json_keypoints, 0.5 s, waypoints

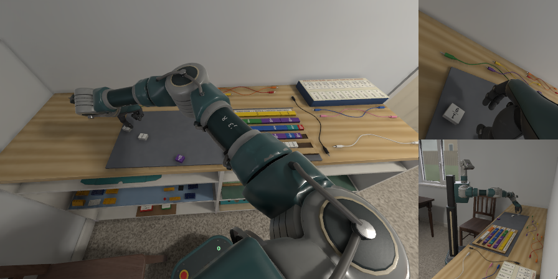R 690 -13 62, 1 -4 -100, 64 -77 4, 34, tips 15 23 124, 24 71 125, 7 71 125, -10 40 66, -22 39 60. Base. Head -32 52. Camera 119 -41 544, 52 -32 -79, -53 -85 0
{"arm": {"points": [688.3, -8.8, 181.8, 672.7, 7.6, 60.9, 706.9, -33.8, 62.8], "thumb": [15.3, 22.5, 124.4], "index": [24.0, 71.3, 125.4], "middle": [6.7, 71.2, 125.3], "ring": [-9.8, 40.2, 66.1], "little": [-21.5, 38.8, 59.7]}, "base": [0.0, 0.0, 0.000], "head": [-0.558, 0.910]}

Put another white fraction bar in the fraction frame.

{"arm": {"points": [716.3, 31.0, 174.2, 702.4, 48.5, 53.2, 735.9, 6.2, 55.3], "thumb": [15.4, 21.9, 124.4], "index": [24.0, 71.4, 125.4], "middle": [6.6, 71.3, 125.3], "ring": [-9.9, 40.6, 66.4], "little": [-21.3, 38.7, 59.7]}, "base": [-0.1, 0.0, 0.000]}
